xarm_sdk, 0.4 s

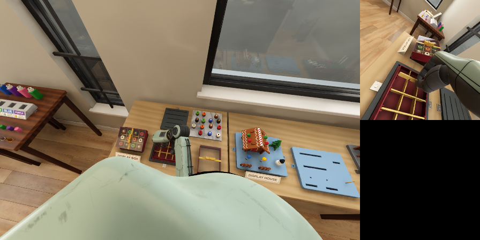R 265 394 62, -1 2 -100, -42 91 2, 0, tips 20 49 148, 22 66 150, 8 53 77, -14 51 68. Base. Head 44 56. Camera 81 49 915, 40 39 -83, 69 -72 0
arm.set_servo_cartesian([265.0, 394.4, 62.0, 178.7, 0.1, -154.9])
arm.set_gripper_position(0)
arm.move_thumb(19.7, 48.5, 148.1)
arm.move_index(21.9, 66.1, 149.7)
arm.move_middle(8.3, 53.2, 76.6)
arm.move_ring(-13.7, 50.7, 67.9)
base.move(0.0, 0.0, 0.0)
head.move(44.0, 56.1)

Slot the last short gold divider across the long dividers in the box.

arm.set_servo_cartesian([264.7, 393.5, 58.2, 174.8, 0.2, -154.9])
arm.move_thumb(20.4, 54.7, 146.1)
arm.move_index(22.7, 60.0, 147.6)
arm.move_middle(8.3, 53.2, 76.4)
arm.move_ring(-13.7, 50.7, 67.8)
head.move(43.8, 56.1)
